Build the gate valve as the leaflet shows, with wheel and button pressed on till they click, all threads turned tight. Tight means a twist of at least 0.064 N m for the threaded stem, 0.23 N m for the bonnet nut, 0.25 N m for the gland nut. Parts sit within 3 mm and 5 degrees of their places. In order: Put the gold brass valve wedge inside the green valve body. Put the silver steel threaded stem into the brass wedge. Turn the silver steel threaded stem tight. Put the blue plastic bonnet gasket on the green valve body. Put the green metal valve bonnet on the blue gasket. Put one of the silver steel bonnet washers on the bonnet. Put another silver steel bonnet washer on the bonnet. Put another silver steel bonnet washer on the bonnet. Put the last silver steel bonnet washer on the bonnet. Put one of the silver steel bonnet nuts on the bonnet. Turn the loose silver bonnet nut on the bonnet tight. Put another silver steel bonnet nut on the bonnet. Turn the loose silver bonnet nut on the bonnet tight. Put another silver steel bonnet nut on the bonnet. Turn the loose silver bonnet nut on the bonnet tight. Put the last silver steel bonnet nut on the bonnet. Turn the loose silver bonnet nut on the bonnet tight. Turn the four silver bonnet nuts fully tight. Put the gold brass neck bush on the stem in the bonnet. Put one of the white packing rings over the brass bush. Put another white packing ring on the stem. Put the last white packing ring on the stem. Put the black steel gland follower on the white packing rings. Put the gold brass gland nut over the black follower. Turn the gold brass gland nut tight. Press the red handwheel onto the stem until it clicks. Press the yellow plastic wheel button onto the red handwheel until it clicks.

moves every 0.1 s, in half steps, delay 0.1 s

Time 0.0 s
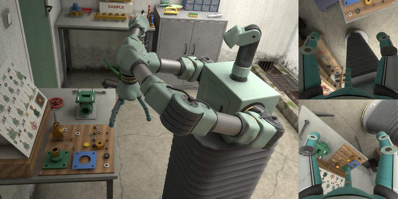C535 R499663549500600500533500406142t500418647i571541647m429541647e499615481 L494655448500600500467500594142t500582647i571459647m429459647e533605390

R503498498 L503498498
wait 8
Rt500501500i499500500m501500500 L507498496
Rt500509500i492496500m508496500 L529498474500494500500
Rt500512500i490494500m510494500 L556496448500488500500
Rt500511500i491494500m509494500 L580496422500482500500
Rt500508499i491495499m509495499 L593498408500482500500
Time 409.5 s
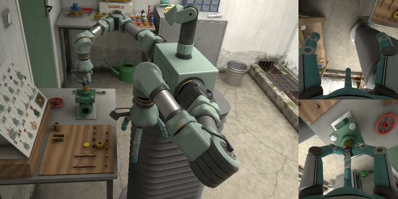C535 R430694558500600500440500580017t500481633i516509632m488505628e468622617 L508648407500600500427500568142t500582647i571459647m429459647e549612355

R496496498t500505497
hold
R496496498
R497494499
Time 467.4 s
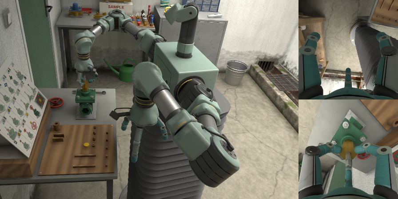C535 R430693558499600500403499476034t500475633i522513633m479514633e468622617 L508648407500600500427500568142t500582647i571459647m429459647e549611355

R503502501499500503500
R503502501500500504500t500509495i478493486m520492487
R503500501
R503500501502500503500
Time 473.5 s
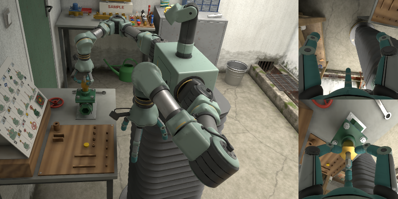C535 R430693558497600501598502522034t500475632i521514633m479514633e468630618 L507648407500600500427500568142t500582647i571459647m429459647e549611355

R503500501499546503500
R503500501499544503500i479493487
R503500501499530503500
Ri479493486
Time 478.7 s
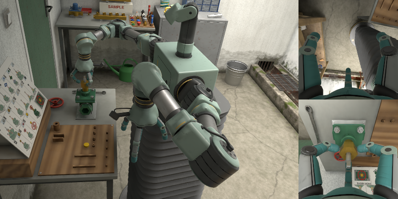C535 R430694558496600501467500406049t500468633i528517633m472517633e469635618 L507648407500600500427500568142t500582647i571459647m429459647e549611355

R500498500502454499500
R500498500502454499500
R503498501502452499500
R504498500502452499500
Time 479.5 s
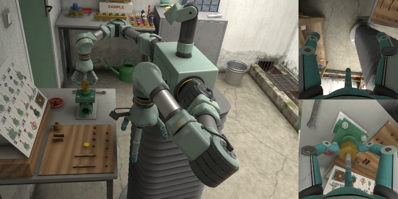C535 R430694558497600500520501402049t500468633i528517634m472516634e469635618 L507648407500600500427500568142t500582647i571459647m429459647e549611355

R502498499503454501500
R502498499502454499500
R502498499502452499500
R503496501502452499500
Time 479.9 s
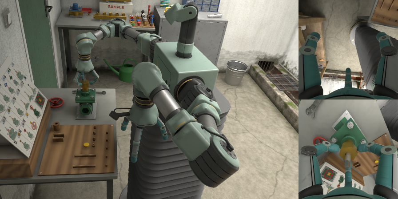C535 R430694558497600501551503414049t500468633i528517634m472516634e469634618 L507648407500600500427500568142t500582647i571459647m429459647e549611355

R501496502500454500500
R503496501500454500500
R503498501503454501500
R503498501503454501500
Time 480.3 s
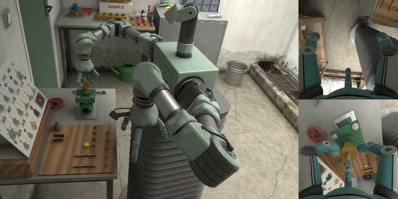C535 R430694559497600501574503432049t500468633i528517634m472516634e469633618 L507648407500600500427500568142t500582647i571459647m429459647e549611355

R502498499503454501500
R502498499502454499500e496490498 Le497502499
R502498499502452499500
R503498501502452499500
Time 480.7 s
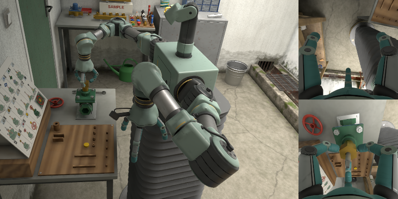C535 R430694558497600501590504456049t500468633i528517634m472516634e469632618 L507648407500600500427500568142t500582647i571459647m429459647e549611355

R503498501502454499500
R503496501502454499500
R503496501500454500500
R502496499501454502500
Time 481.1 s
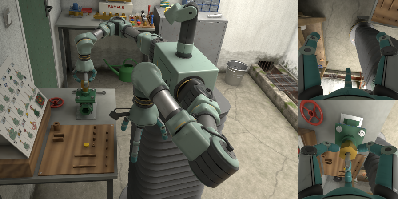C535 R430694558497600501599503484049t500468633i528517634m472516634e469631618 L507648407500600500427500568142t500582647i571459647m429459647e549611355

R503498501503454501500
R502498499503454501500
R502498499502452499500
R502498499502452499500
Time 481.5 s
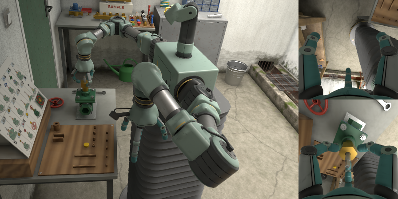C535 R430694558496600501599504514049t500468633i528517634m472516634e469631618 L507648407500600500427500568142t500582647i571459647m429459647e549611355

R503498501502454499500
R503498501502454499500
R503496501500454500500
R503496501500454500500
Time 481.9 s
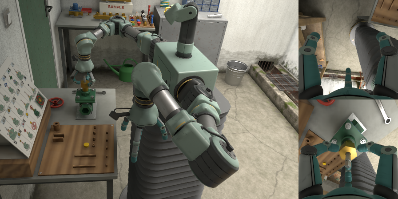C535 R430694558497600501592503538049t500468633i528517634m472516634e469631618 L507648407500600500427500568142t500582647i571459647m429459647e549611355

R503496501503454501500
R503498501503454501500
R502498499503452501500
R500498500502452499500
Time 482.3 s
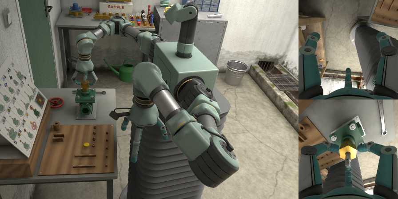C535 R430694558496600501575502566049t500468633i528517634m472516634e469630618 L507648407500600500427500568142t500582647i571459647m429459647e549611355

R500498500502454499500
R503498501502454499500e499490498
R503498501502454499500
R503496501500454500500
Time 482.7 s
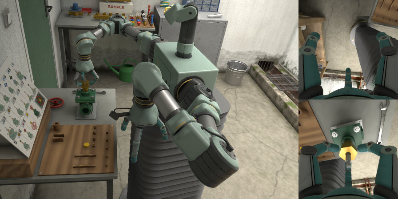C535 R430694558496600501556501583049t500468633i528517634m472516634e469629618 L507648407500600500427500568142t500582647i571459647m429459647e549611355

R502496499500454500500
R503496501503454501500
R503498501503454501500
R503498501502466499500
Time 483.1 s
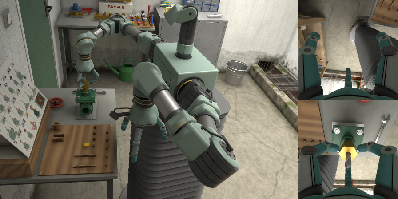C535 R430694559496600501526500596049t500468633i528517634m472516634e469628618 L507648407500600500427500568142t500582647i571459647m429459647e549612355

R502498499500482500500
hold
hold
hold
R503498501500484500500
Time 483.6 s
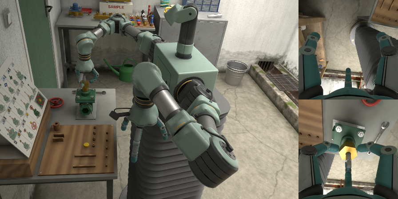C535 R430694558496600501518500598049t500468633i528517634m472516634e469628618 L507648407500600500427500568142t500582647i571459647m429459647e549612355

R503498501502468499500
R503498501502456499500
R503496501502454499500
R502496499502452499500
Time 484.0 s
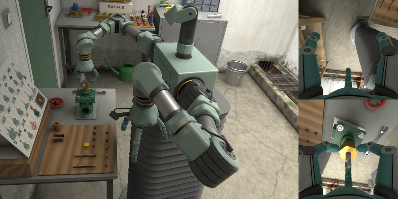C535 R430694558496600501499499600049t500468633i528517634m472516634e469628618 L507648407500600500427500568142t500582647i571459647m429459647e549612355

R502496499503454501500
R502498499503454501500
R503498501500454500500
R503498501502452499500
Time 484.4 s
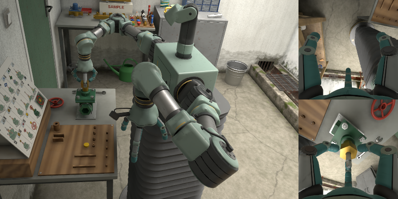C535 R430694558496600501474498597049t500468633i528517634m472516634e469627618 L507648407500600500427500568142t500582647i571459647m429459647e549612355

R503498501502452499500
R503498501502454499500
R503498501500454500500
R501496502500454500500e499490498
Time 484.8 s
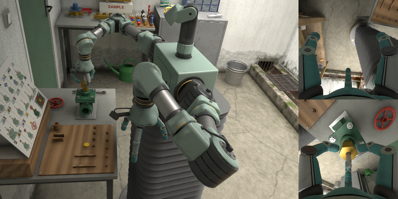C535 R430694558496600501444497583049t500468633i528517634m472516634e469627618 L507648407500600500427500568142t500582647i571459647m429459647e549612355

R502496499503454501500
R502496499503454501500
R502498499503454501500
R501498502502452499500
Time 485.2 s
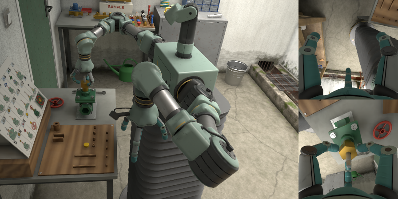C535 R430694558496600501423496563049t500468633i528517634m472516634e469625618 L507648407500600500427500568142t500582647i571459647m429459647e549611355

R503498501502452499500
R503498501502454499500
R503498501502454499500t500504499i497498499m503498499
R503498501502456499500i496497499m504498499
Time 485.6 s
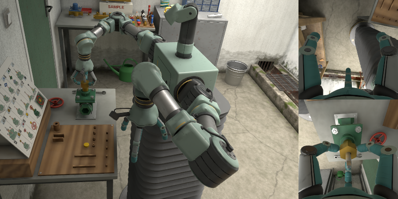C535 R430694558496600501408496538049t500468633i528517634m472516633e469625618 L507648407500600500427500568142t500582647i571459647m429459647e549611355

R502498499500456500500
R502496499500456500500t500502500i495497500m505497500
R502496499501456502500i495497500
R503496501503458501500t500503500m504497500
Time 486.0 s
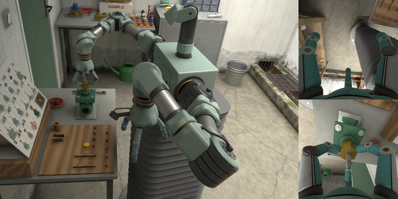C535 R430694558496600500401496514040t500472632i524514633m476514633e469625618 L507648407500600500427500568142t500582647i571459647m429459647e549611355

R503498501502460499500t500506500i500500499m500500499
R504498500502472499500t500505500i500500499
Rt500502499i495496497m505497497
Rt500506496i487491493m513493493
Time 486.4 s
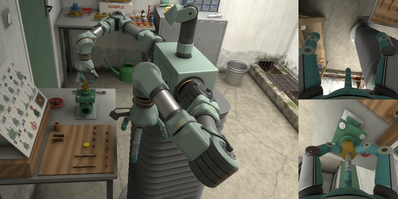C535 R430694558497600501401497489037t500475633i523514633m477514633e469624618 L508648407500600500427500568142t500582647i571459647m429459647e549611355

Rt500510493i481488488m519489488
Rt500512493i481488488m520490488
Ri482489488
hold
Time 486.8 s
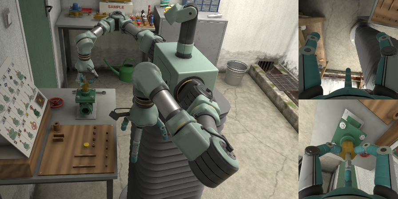C535 R430694558496600501401496489034t500474633i521513632m478512632e469624617 L507648407500600500427500568142t500582647i571459647m429459647e549611355

R504500502500504500500t500513492
R504500502498516501500
R503500501498532501500
R503500501498542501500
R503500501497548499500
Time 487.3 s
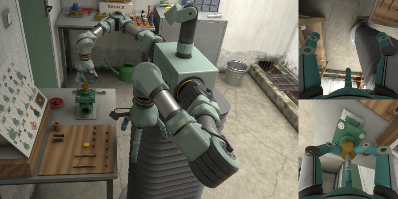C535 R430694558496600501400496504034t500474633i521513632m478512632e469624618 L508648407500600500427500568142t500582647i571459647m429459647e549611355

R503500501497548499500
R504500502498548501500
R504500502498548501500e500496500
R504500502498548501500
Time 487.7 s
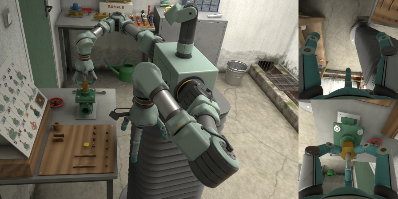C535 R430694558496600501405496532034t500474633i521513633m478512632e469625617 L507648406500600500427500568142t500582647i571459647m429459647e549611355

R503500501497548502500
R503500501497548502500
R503500501497548502500
R503500501497548499500
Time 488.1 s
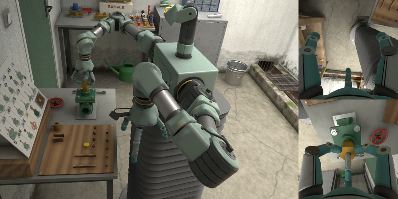C535 R430694558496600501419496558034t500474633i521513633m478512632e469625618 L508648407500600500427500568142t500582647i571459647m429459647e549611355

R503500501497548499500
R503500501498548501500
R503500501497546502500
R503500501497546502500
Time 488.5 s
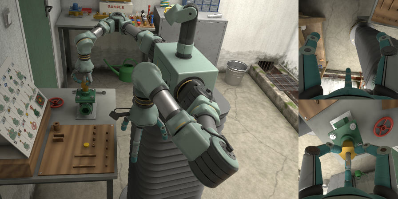C535 R430694558496600501439497579034t500474633i521513633m478512632e469626618 L507648407500600500427500568142t500582647i571459647m429459647e549611355

R503500501497548502500
R503500501498548501500i482490488m520492488
R503500501498548501500
R503500501498548501500
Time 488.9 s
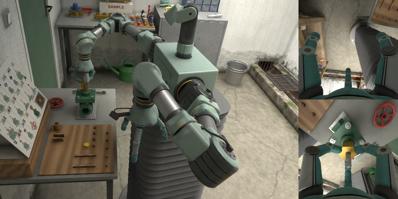C535 R430694558496600501464497593034t500474633i521513633m478512632e469627618 L507648407500600500427500568142t500582647i571459647m429459647e549612355

R503500501498548501500
R503500501498548501500
R503500501497548502500
R503498501497548502500
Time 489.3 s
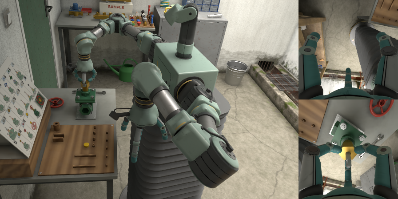C535 R430694558497600502493498600034t500474633i521513632m478512632e469627618 L507648407500600500427500568142t500582647i571459647m429459647e549611355

R503498501497546502500
R503500501498546501500
R503500501498546501500t500510493i486493492m515495493
R502498499498548501500t500511492i485492491m516495492
